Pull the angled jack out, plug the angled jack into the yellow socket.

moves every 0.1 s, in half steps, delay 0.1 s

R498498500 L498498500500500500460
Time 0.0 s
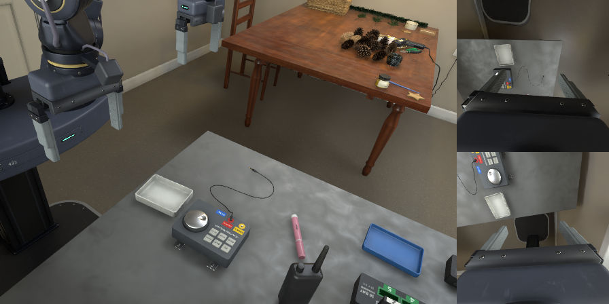C537 R453584357500600500444500417110e379501358 L492573435500600500556500583110e432499483

L502502492500488500460
L508508478500466500460
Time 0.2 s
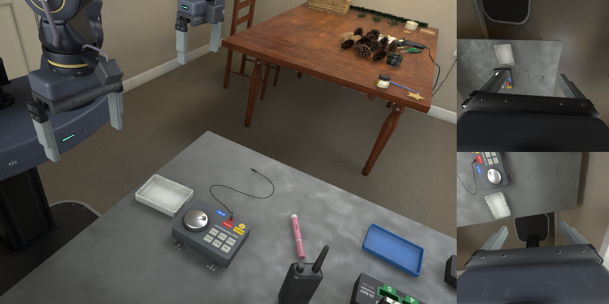C537 R453584357500600500444500417110e379501358 L493573434500600500554500584109e433499482

L517516460500450500460
L523524446500442500460
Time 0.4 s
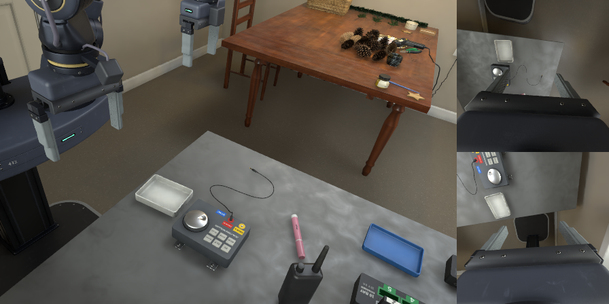C537 R453584357500600500444500417110e379501358 L495576429500600500534500594073e436500480

L529532432500438498460
L533538422500436498460
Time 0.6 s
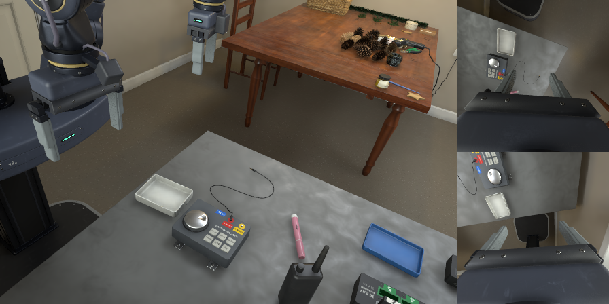C537 R453584357500600500444500417110e379501358 L498578424500600500518500598059e441501475

L537546413500434500465
L541552407500432500500
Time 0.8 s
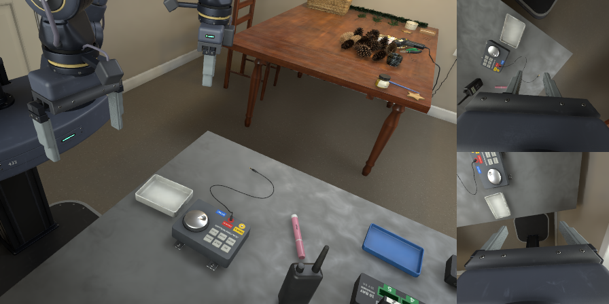C537 R453584357500600500444500417110e379501358 L502583415500600500495500600030e447503467

L543564401500430498500
L543572399500430498500
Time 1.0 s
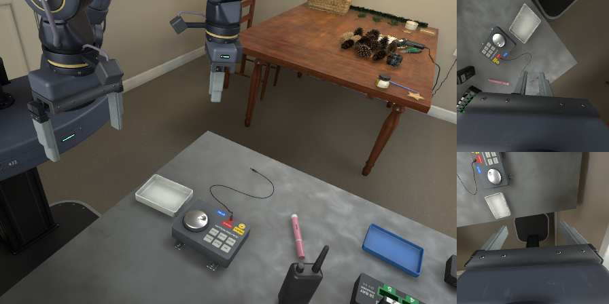C537 R453584357500600500444500417110e379501358 L506589405500600501471499596024e454507457

L543582403498430498500
L541588409498432498500
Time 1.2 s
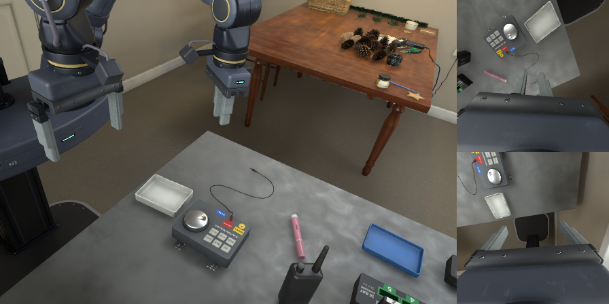C537 R453584357500600500444500417110e379501358 L511598395499600501448499585024e459512447

L535596418498434498500
L531604426500436498500
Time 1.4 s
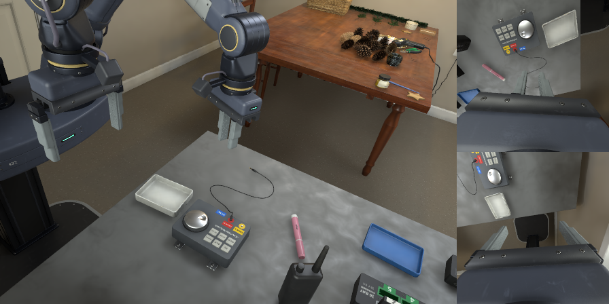C537 R453584357500600500444500417110e378501358 L516610384499600501425499567024e464519437

L525600444500442498500
L521598454498446498500
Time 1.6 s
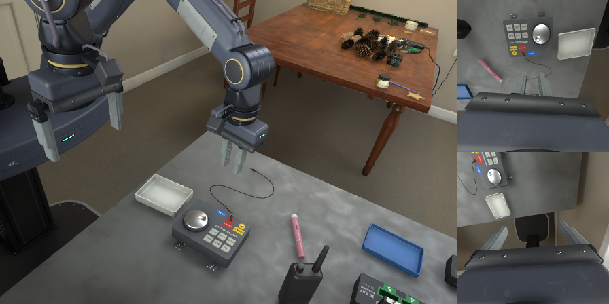C537 R453584357500600500444500417110e378501358 L518618380499600501416499555024e467527429

L514590466498450498500
L510582476498456498500
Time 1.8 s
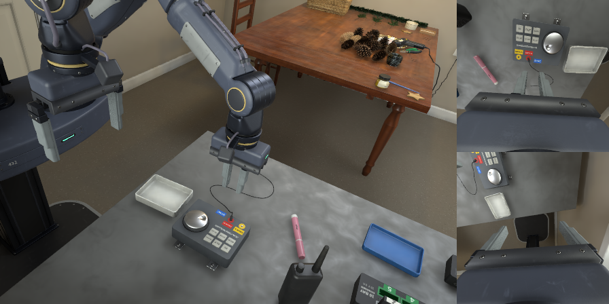C537 R453584357500600500444500417110e378501358 L520628376499600501408499538024e469533423

L506564486498466498500
L504552492498474498500
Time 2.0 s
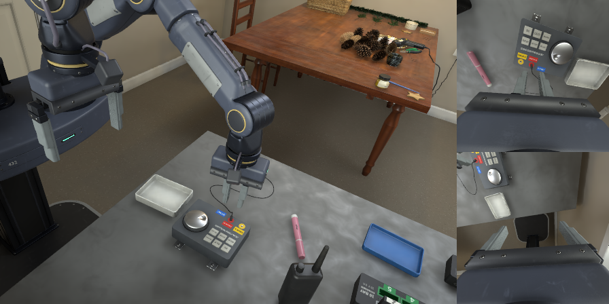C537 R453584357500600500444500417110e378501358 L520635374500600500403499526024e470538420

L502530496500484498500
L500514498500492500500
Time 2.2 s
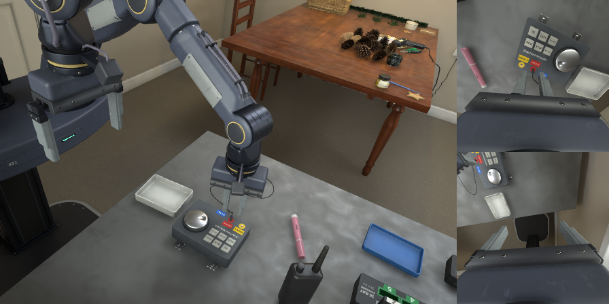C537 R453584357500600500444500417110e378501358 L521639374500600501402500519024e470540419

hold
hold
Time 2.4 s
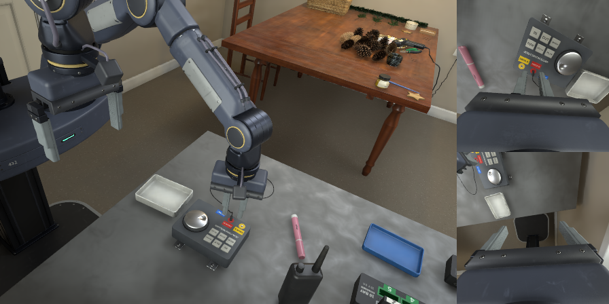C537 R453584357500600500444500417110e378501358 L521640374500600500402500518024e470541418

L498498502
hold
L498504502
L498512504500498500500
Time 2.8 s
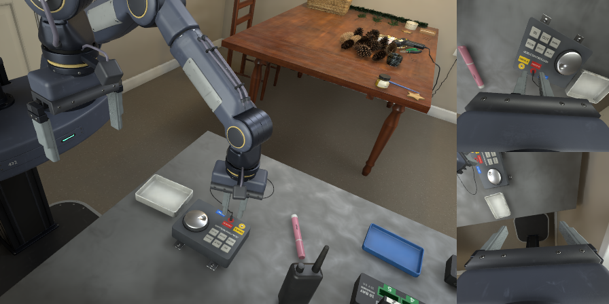C537 R453584357500600500444500417110e378501358 L521640374500600500402500518024e470541418

L496520506
L498520506
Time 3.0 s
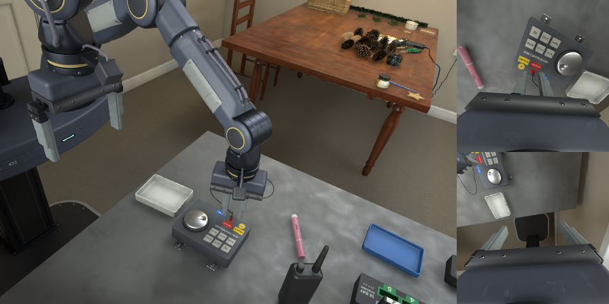C537 R453584357500600500444500417110e378501358 L521642374499600500402499518024e471542418

L498516504
L498512502
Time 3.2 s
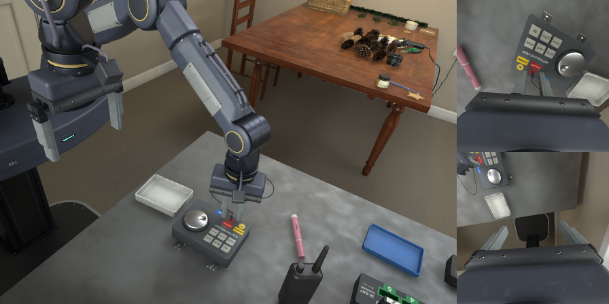C537 R453584357500600500444500417110e378501358 L521644374500600500402499518024e471543418

L498508500
L498504500
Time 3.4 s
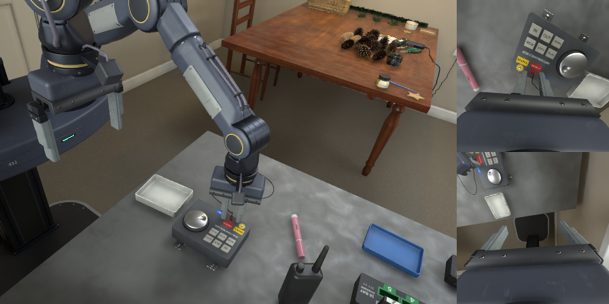C537 R453584357500600500444500417110e378501358 L521645374500600500402499518024e471543418

hold
L498498502500498498476
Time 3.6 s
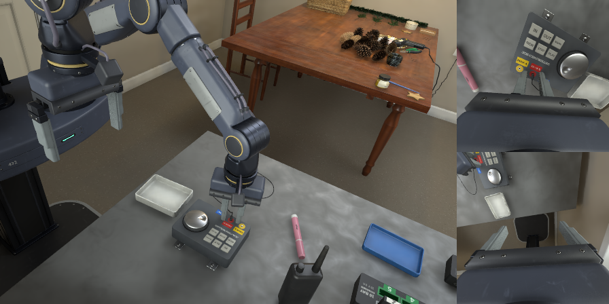C537 R453584357500600500444500417110e378501358 L521645374499600500402499518024e471544418

hold
hold
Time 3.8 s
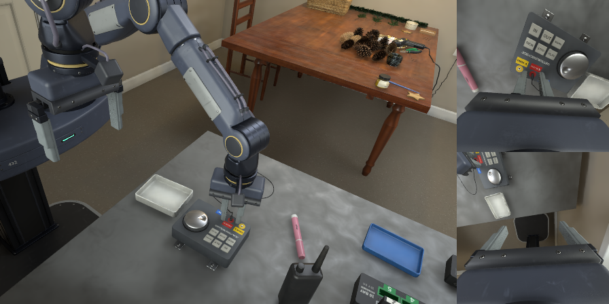C537 R453584357500600500444500417110e378501358 L521645375500600500401500517024e471543418

hold
hold
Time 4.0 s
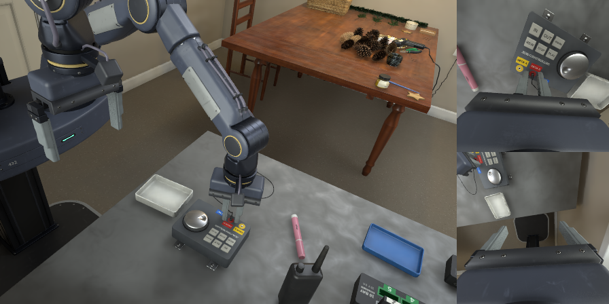C537 R453584357500600500444500417110e378501358 L521645374500600500401500517005e471543418

hold
hold
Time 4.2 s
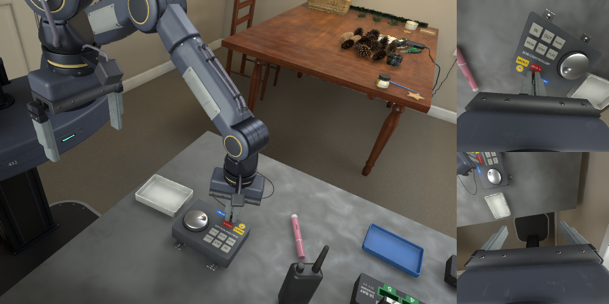C537 R453584357500600500444500417110e378501358 L521645374501600500401501517005e471543418

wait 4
L496498502
hold
hold
L496494502
L496492502
L496486502
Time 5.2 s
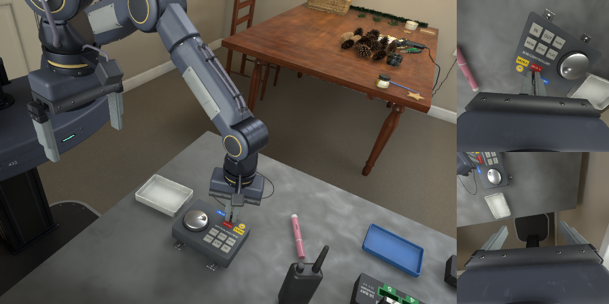C537 R453584357500600500444500417110e378501358 L521645374501600500401501517005e471543418

L496480502
L496476502
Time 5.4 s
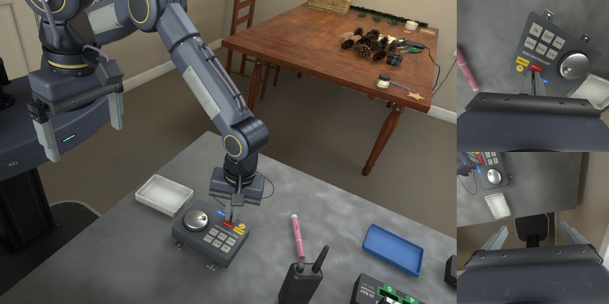C537 R453584357500600500444500417110e378501358 L521644374500600500401500517005e471542418

L496474502
L500480498
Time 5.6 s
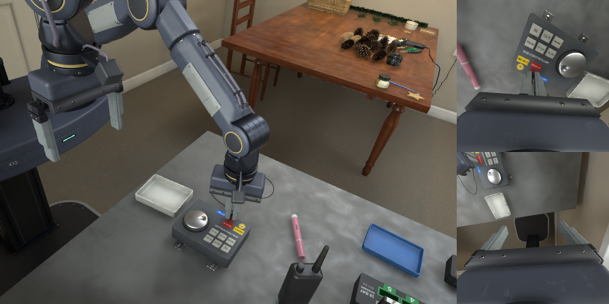C537 R453584357500600500444500417110e378501358 L520641375500600500401500517005e470541418

L510486494
L518492490
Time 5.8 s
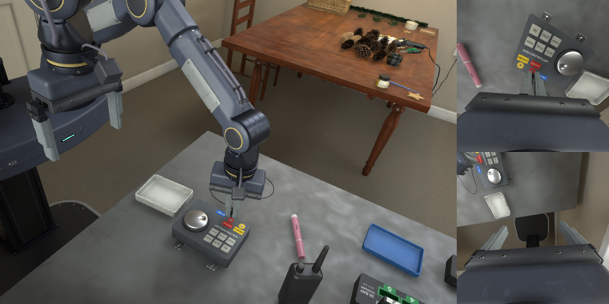C537 R453584357500600500444500417110e378501358 L522640374500600501401500517005e470541418

L520496488
L520500488
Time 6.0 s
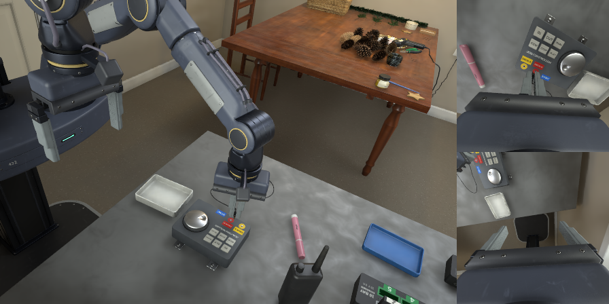C537 R453584357500600500444500417110e378501358 L524640372500600501401500517005e471543418

L518502488
L514504492
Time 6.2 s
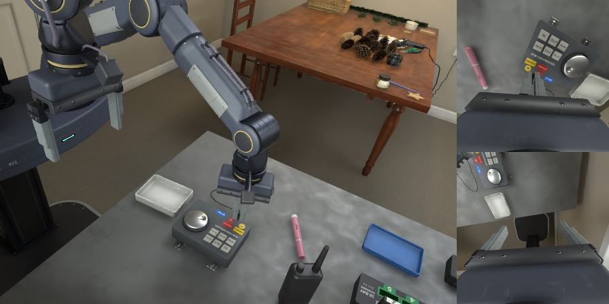C537 R453584357500600500444500417110e378501358 L526640372500600501401500517005e472546417

L506504496
hold
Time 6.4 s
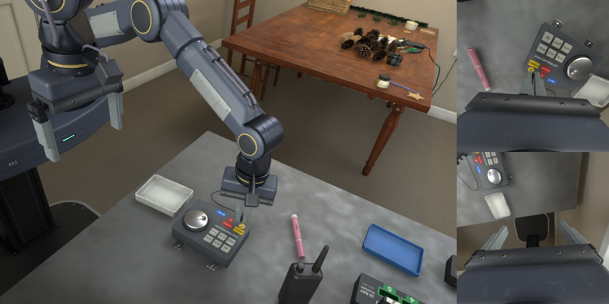C537 R453584357500600500444500417110e378501358 L527641371500600501401500517005e473548416

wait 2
L500500500
L502502498
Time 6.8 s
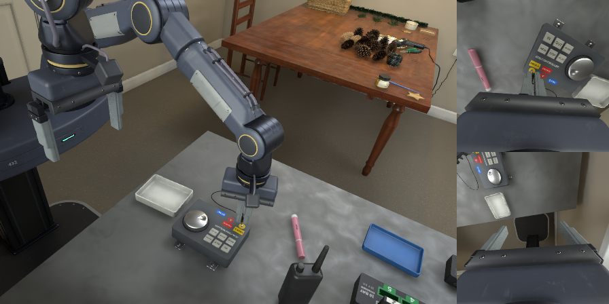C537 R453584357500600500444500417110e378501358 L527641371500600500401500517005e473548416

hold
hold
